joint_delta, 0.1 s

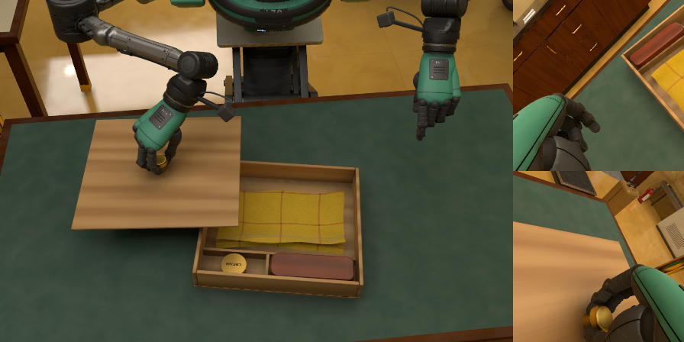R joints 110 50 -90 106 -121 108 -84, 558 -253 117, -7 -9 -99, 66 -75 2, 9, tips 15 36 123, 24 61 125, 6 59 124, -10 43 56, -22 42 51. L joints 126 70 -93 114 82 -74 38, 543 253 195, -1 1 -100, -99 14 1, 38, tips 15 -10 124, 15 -83 125, 6 -43 74, -10 -41 66, -21 -39 60. Torso joints 155. Base. Camera 1313 -103 1008, -63 3 -78, 5 100 0

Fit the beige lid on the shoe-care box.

R548386437418541490554491t501514495i498489496m500495497r500500500l501500500 L499502500501500501500499t500500500i500500500m500500500l500500500 B500500500
